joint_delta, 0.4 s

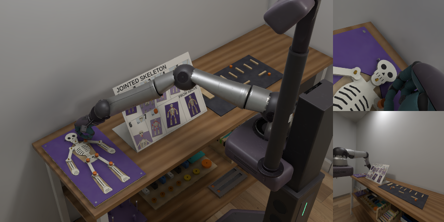R joints -28 84 37 39 106 -38 -124, 667 466 36, 0 0 -100, 95 32 0, 0, tips 17 40 106, 19 50 107, 7 44 63, -10 42 56, -22 42 51. Torso joints 738. Base. Camera -560 1057 1364, 57 -49 -66, -65 -76 0

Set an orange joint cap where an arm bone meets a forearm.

R501491496507506499499500t503520486i504483487m500500500r499501499l500500500 B500500500
